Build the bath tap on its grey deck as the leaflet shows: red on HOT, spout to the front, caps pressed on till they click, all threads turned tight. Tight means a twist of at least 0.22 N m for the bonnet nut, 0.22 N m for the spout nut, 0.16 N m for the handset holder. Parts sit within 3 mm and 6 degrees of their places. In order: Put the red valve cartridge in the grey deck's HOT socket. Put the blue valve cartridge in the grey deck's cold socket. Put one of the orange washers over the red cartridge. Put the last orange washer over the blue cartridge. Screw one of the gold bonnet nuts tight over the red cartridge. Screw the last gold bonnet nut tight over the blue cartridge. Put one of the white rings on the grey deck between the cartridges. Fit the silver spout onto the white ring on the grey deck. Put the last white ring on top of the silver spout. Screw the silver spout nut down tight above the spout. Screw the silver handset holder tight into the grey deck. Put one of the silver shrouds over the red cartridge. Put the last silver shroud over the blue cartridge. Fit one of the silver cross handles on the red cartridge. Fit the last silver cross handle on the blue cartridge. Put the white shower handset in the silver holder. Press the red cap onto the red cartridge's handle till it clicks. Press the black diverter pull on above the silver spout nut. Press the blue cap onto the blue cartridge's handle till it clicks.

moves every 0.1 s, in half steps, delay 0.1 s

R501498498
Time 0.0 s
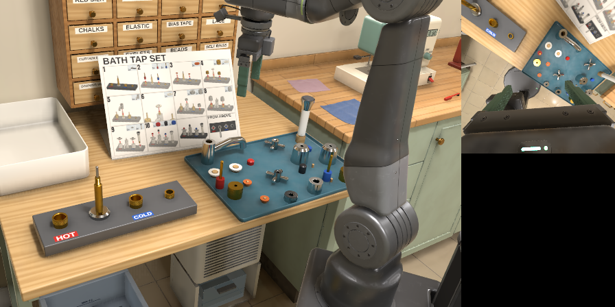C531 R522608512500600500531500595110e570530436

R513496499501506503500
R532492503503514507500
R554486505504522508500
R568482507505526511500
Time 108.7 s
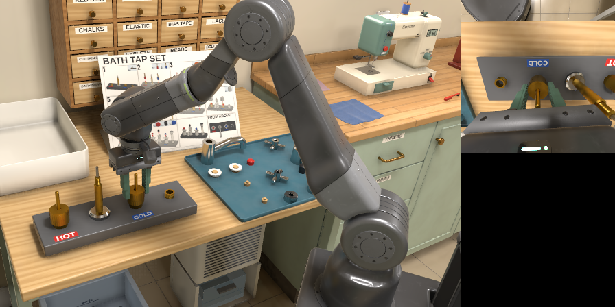C531 R460672482500600500415500448040e519553444

R503500499500602500500
R503500499500604500500
R503500499500602500500
R503500499500602500500
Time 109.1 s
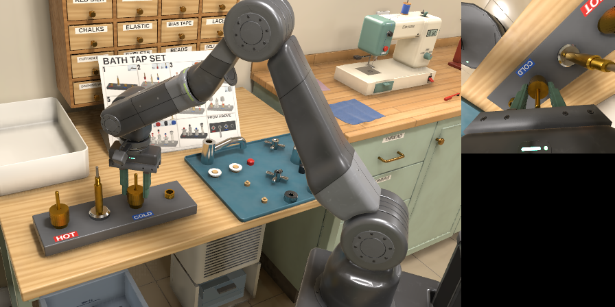C531 R460672482500600500402500522040e519553444

R503500499500604500500
R503500499500604500500
R503500499500602500500
R503500499500602500500
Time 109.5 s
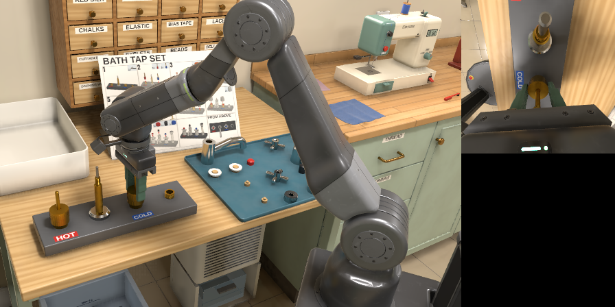C531 R460672482500600500446500584040e519553445

R503500499500604500500
R503500499500604500500
R503500499500602500500
R503500499500602500500
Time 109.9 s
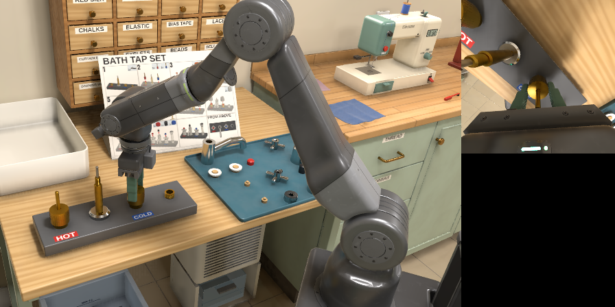C531 R460672483500600500522500598040e519553445

R503500499500602500500
R503500499500604500500
R504500498500604500500
R504500498500602500500
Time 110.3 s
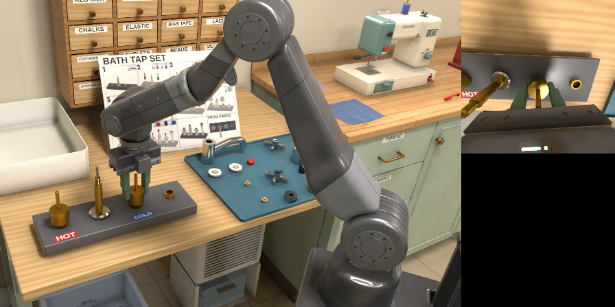C531 R460672483500600500579500562040e519553445

R502500497500602500500
R501500498500602500500
R501500498500604500500
R501500498500604500500
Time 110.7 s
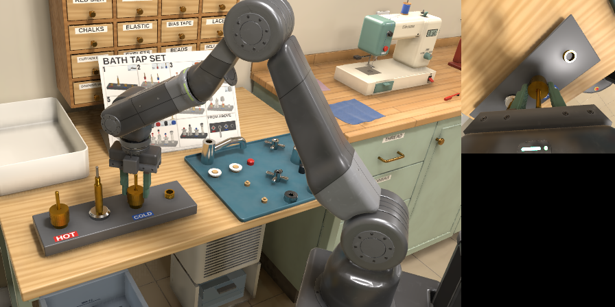C531 R460672483500600500598500479040e519553445

R501500498500602500500
R501500498500602500500
R501500498500602500500
R501500498500604500500
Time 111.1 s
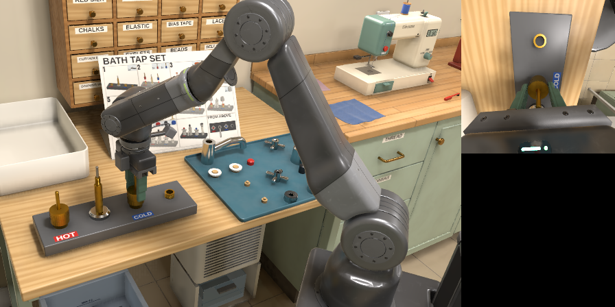C531 R460672483500600500554500416040e519553445

R501500498500604500500
R501500498500580500500
R501500498500538500500
hold
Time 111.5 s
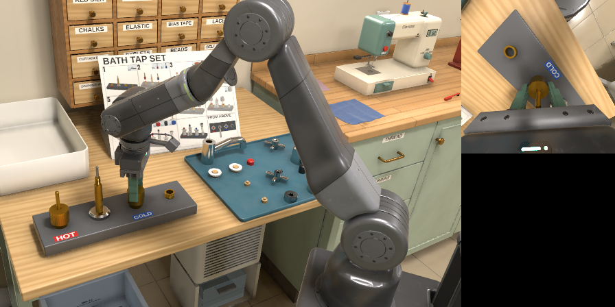C531 R460672483500600500492500400040e519553445

hold
R501500498500498500510
R501500498500498500508
hold
hold
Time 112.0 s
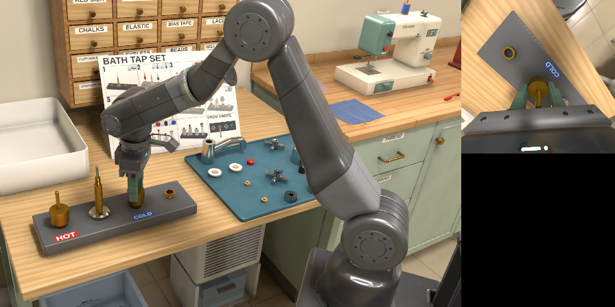C531 R460672483500600500491500400049e519553445

R503498499500494500500
R503496499500458500500
R500498500500418500500
R500498500500400500500
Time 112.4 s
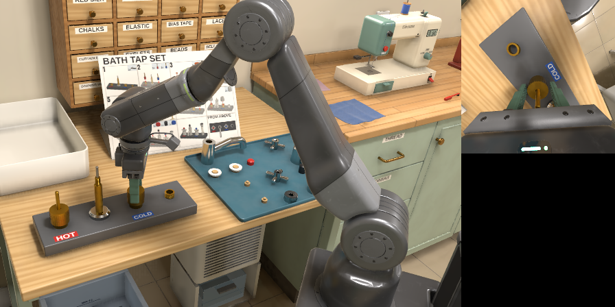C531 R460672482500600500514500401048e519553445

R503498499500396500500
R503498499499396502500
R501498498499398502500
R500498500500398500500
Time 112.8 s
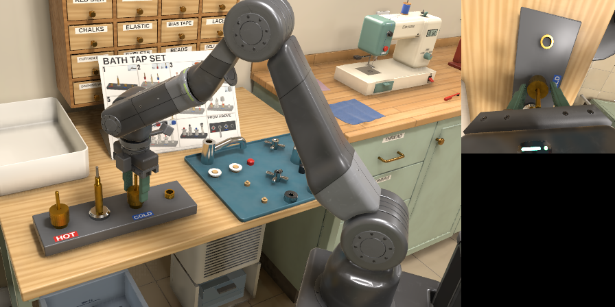C531 R460672482500600500580500440048e519553445

R501498498500398500500
R503500499500398500500
R503500499500398500500
R501498498500396500500
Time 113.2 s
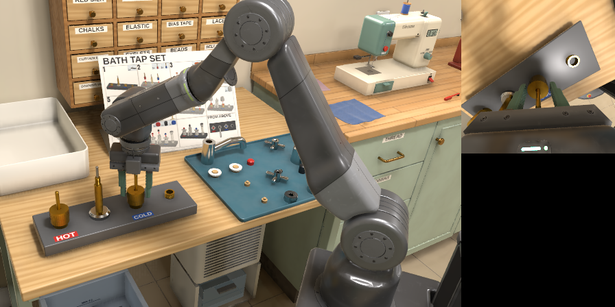C531 R460672483500600500599500513048e519553445

R501498498500396500500
R502498501500398500500
R502498501500398500500
R501498498500398500500
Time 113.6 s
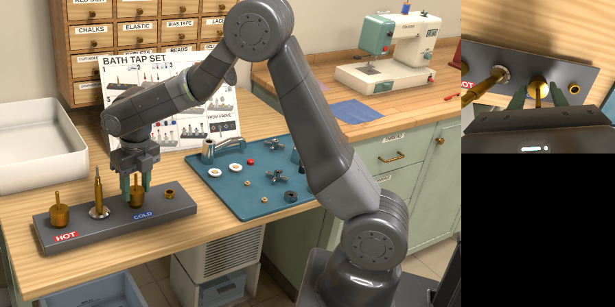C531 R460672483500600500561500580048e519553445

R501498498500398500500
R501500498500396500500
R503500499500396500500
R503498499500398500500
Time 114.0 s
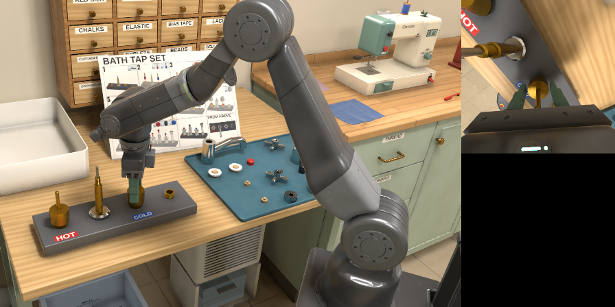C531 R460672482500600500486500599048e519553445

R503498499501398503500
R501498498501398503500
R500498500500398500500
R500498500501398498500
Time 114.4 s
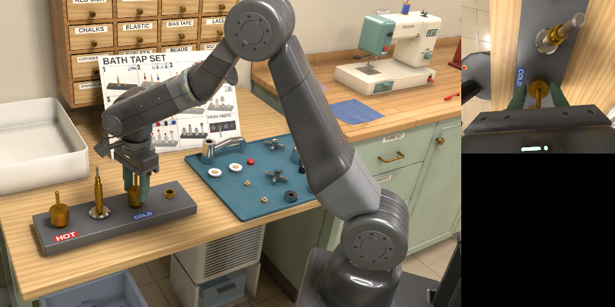C531 R460672482499600500420500561048e519553445

R503498499500398500500
R503498499500396500500
R503498499500396500500
R501500498500398500500
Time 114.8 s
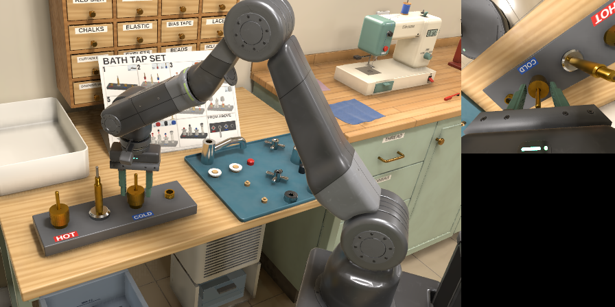C531 R460672483500600500401500486048e519553445

R501500498500406500500
R501498498500440500500
hold
hold
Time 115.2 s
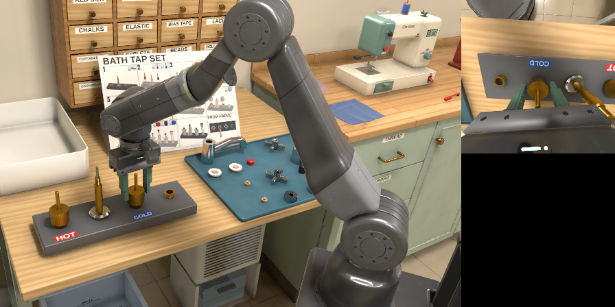C531 R460672482501600500423500436048e519553444

hold
R502500501499500502460
R502500501499500502460
R501498498502500501460
R501498498
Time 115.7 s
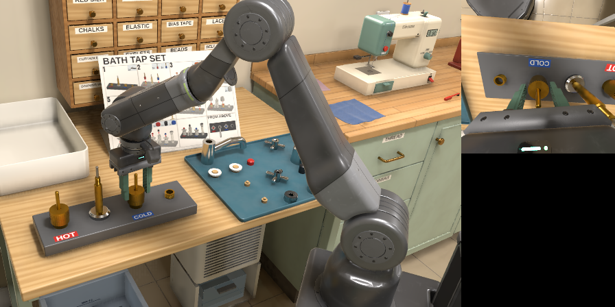C531 R460672483500600499423500436048e519553445

R501498498500500500500
R501498498500500500490
R501498498500524500490
R501498498500566500490
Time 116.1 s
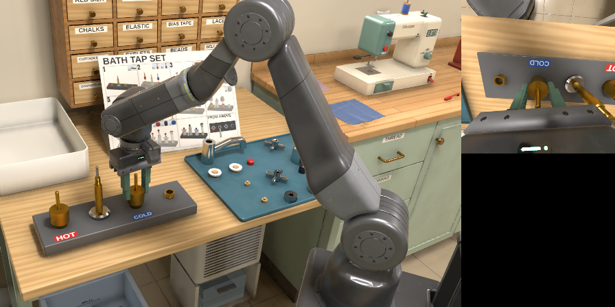C531 R460672482500600500423500436040e519553444

R503498499500594500500
R503498499500604500500
R503498499500604500500
R503498499500604500500
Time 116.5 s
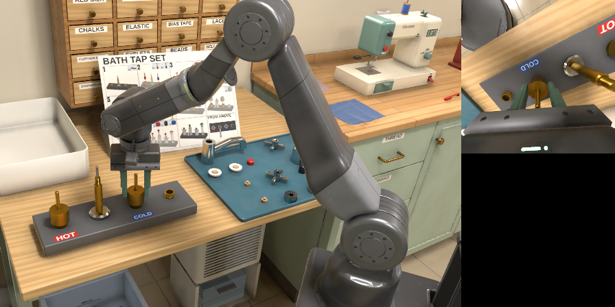C531 R460672482500600500400500493040e519553444

R503498499500604500500
R503498499500604500500
R503498499500604500500
R503498499500604500500
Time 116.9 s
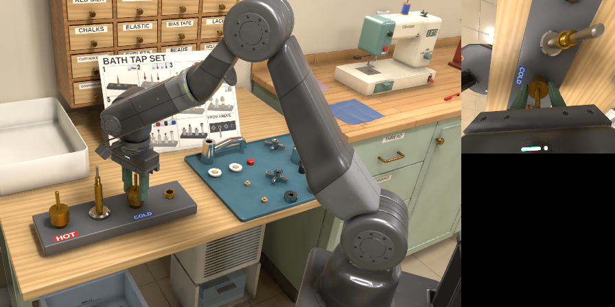C531 R460672482500600500425500566040e519553444

R503498499500604500500
R503498499500604500500
R503498499500604500500
R503498499500606500500
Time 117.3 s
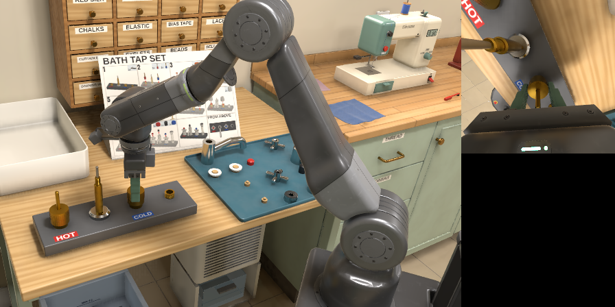C531 R460672483500600500495500600040e519553445

R503498499500606500500
R503498499500604500500
R504498498500604500500
R504498498500604500500
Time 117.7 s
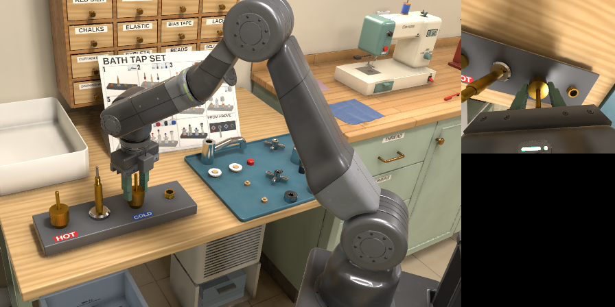C531 R460672483500600500568500573040e519553445

R504498498500604500500
R502498497500604500500
R502498497500604500500
R501498498500604500500
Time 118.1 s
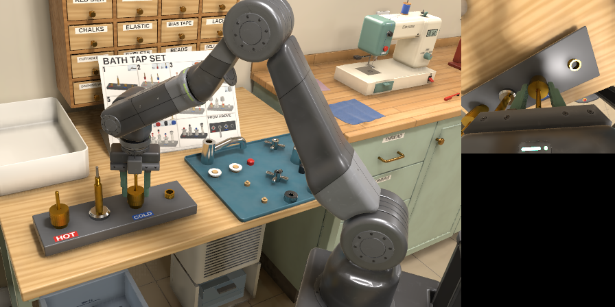C531 R460672483500600500600500503040e519553445

R501498498500604500500
R501498498500604500500
R501498498500604500500
R501498498500604500500
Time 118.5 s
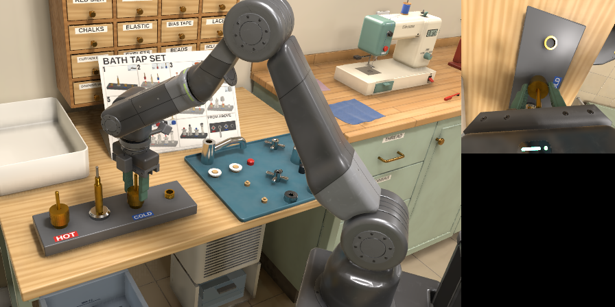C531 R460672483500600500572500431040e519553445

R501498498500582500500
R501498498500542500500
hold
hold
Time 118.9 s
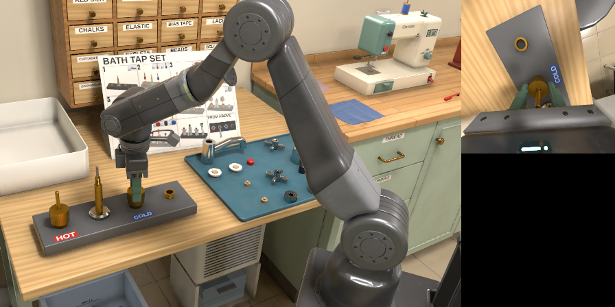C531 R460672483500600500525500403040e519553445

R503500499500524500500
R503500499500546500500
R503498499500534500500
R501498498
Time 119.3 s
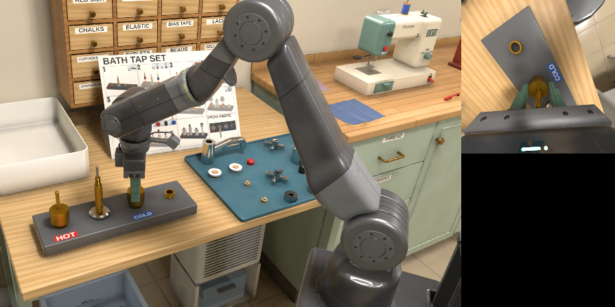C531 R460672483500600500507500400040e519553445

hold
hold
R501498498500504500515
hold
hold
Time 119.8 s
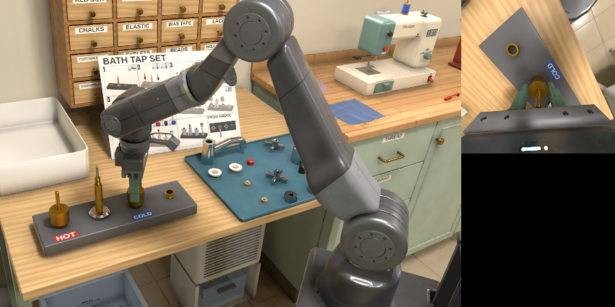C531 R460672483500600500503500400039e519553445

hold
hold
hold
R503474499
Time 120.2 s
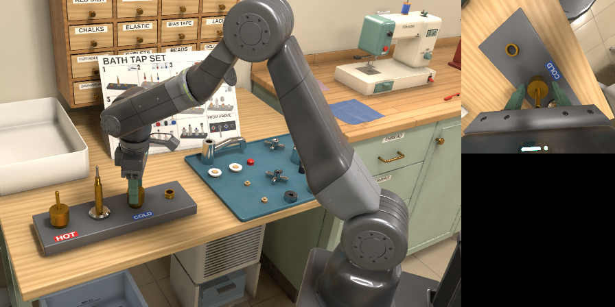C531 R460672482500600500501500400054e519553445

R503446499
R507420504501500503500
R512410511501498503500
R530418527500492507500
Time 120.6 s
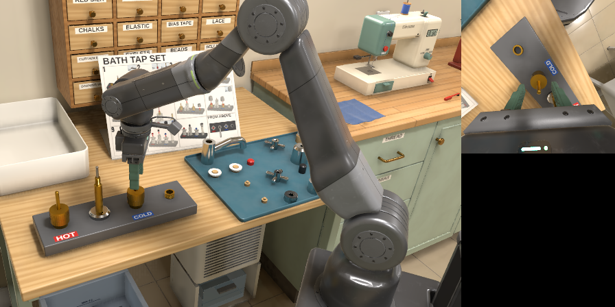C531 R461659483499600500501500400054e524549443

R548440547499488512497
R562468562500486514500
R569492566499484516500
R570508567499482516500
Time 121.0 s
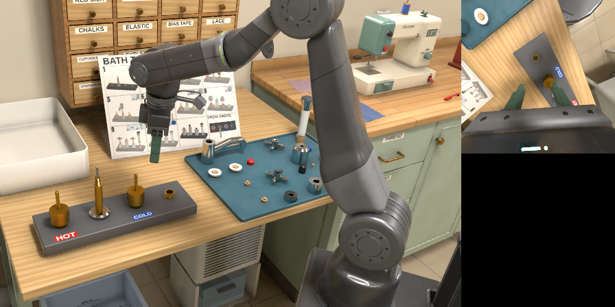C531 R471649494490599499511500401052e537542444

R570516567497482515500
R569522566497484515500
R567524565496484517500
R568526563496484517500
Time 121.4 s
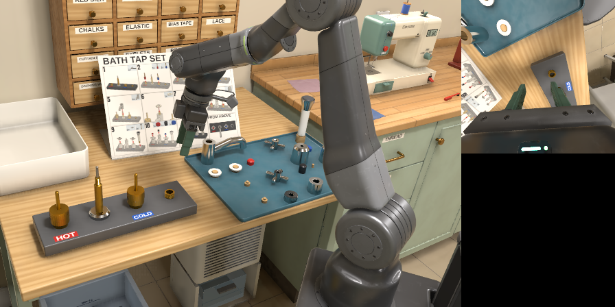C531 R486653509478597494524500403051e545540452

R568526563497482515500
R568526563497482515500
R569526562494484515500
R569526562494484515500
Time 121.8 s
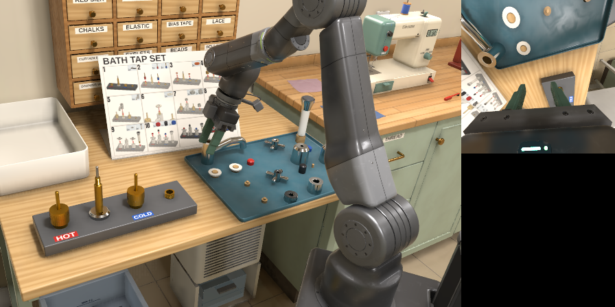C531 R501659524467594487536500407051e550543464

R567528562494484513500
R566530559494484513500
R562532554494484513500
R545532540495488511500
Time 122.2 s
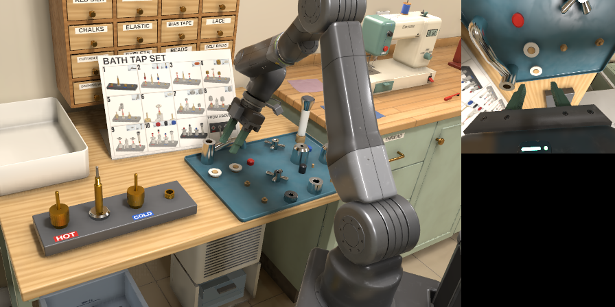C531 R516666537459589478547500412051e555550480

R529528525498494506500
R515514510499498502500
R504504501
hold
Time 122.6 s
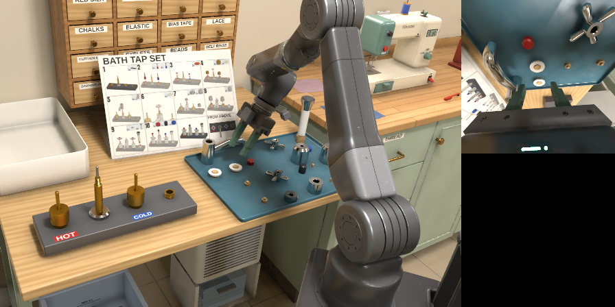C531 R522671542457586474551500414051e558556489

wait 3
R499498497
hold
R499496497
hold
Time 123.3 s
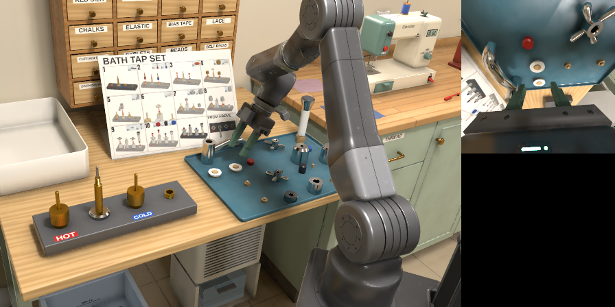C531 R521671542457587474551500414051e557556489

hold
hold
R502518497
R502538497
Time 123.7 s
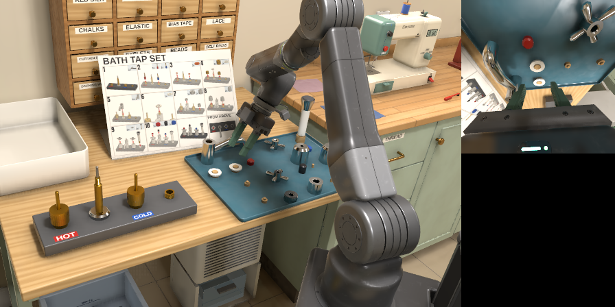C531 R521671542457587474551500414051e557556489

R501550498
R499552497
R501544496
R502530497
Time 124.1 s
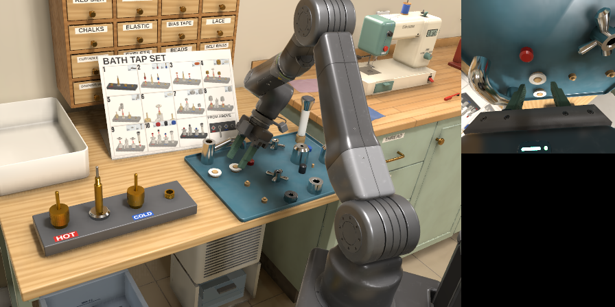C531 R521682542457586474551500414051e556561494

R501514498
hold
hold
R501498498500500500493
R501498498
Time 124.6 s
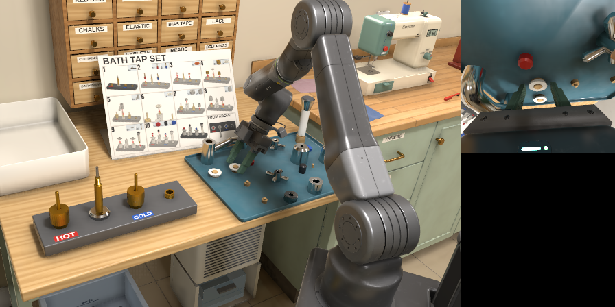C531 R521685542457587474551500414051e555563496

hold
R501498498502500501493
R501498498502500501493
R501498498500500500493
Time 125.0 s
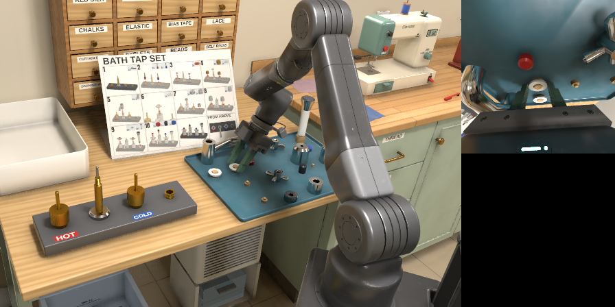C531 R521685542457586474551500414038e555563496

R501498498500500500493
hold
R501498498500500500493
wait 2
R497474493500498500500
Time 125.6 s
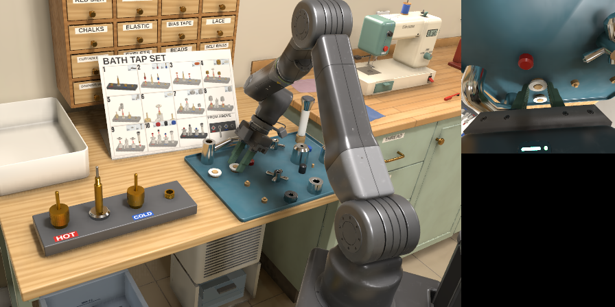C531 R521685542457586474551500414037e555563496

R491448489500494500500
R471434471500488500500
R451436455500480500500
R440442442500474500500
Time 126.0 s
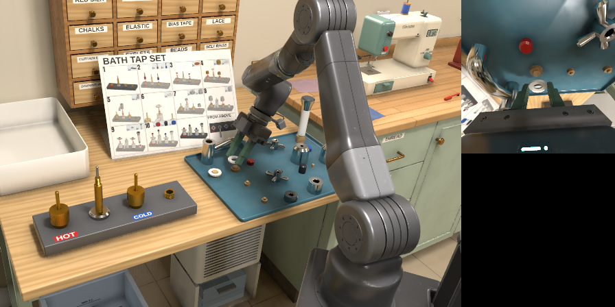C531 R518676539458586472555500417037e555558491

R435452436500470500500
R431460434500470500500
R430462436500470500500
R431466434499470502500
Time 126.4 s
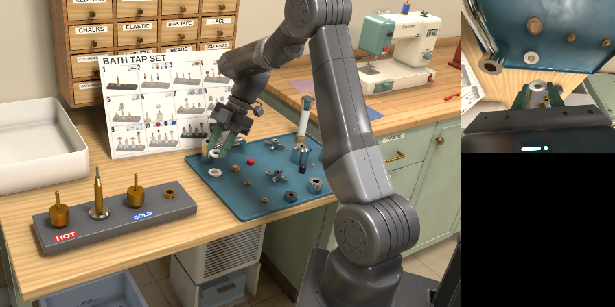C531 R504665526465587465572500430037e548553480

R430468433499468502500
R430468433500468500500
R430468433500470500500
R431468434499470502500
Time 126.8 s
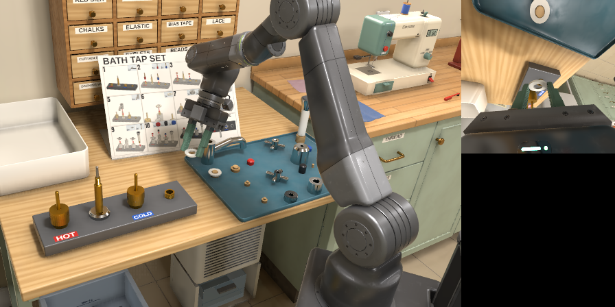C531 R488658512475587457586500449037e540551472

R431468434499468502500
R431470434500468500500
R431470434500470500500
R430468436499470502500
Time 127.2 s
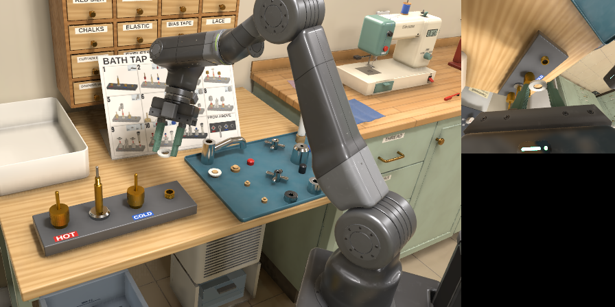C531 R473652498486587452596500471037e532551464

R430468436499470502500
R430470436500470500500
R431472434500470500500
R430476436499468502500
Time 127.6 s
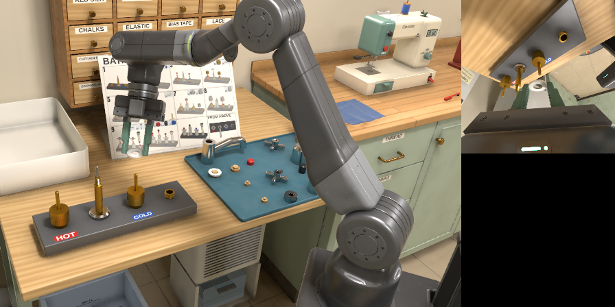C531 R457645484497587450600500494037e523554458

R435480439499470502500
R451492452500478500500
R468502469500486500500
R484504484
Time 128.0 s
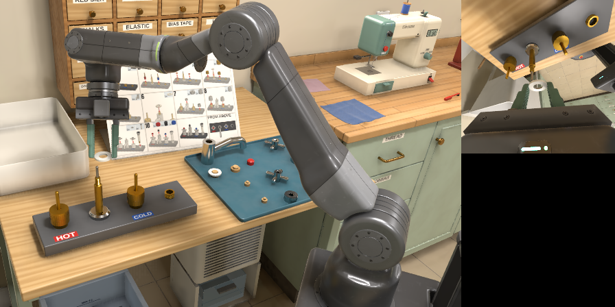C531 R443641471508587451599500516037e513560452

R496500495499498502500
hold
hold
hold
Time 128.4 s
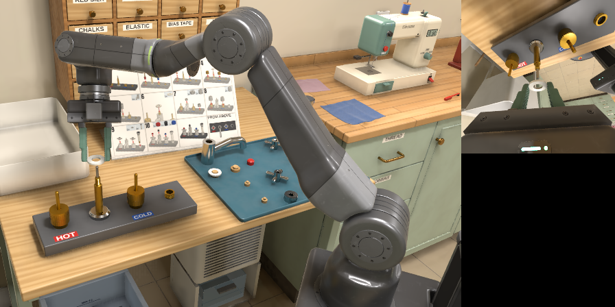C531 R441642469509587451598500519037e511562451

hold
R503500499
hold
hold
R502498501
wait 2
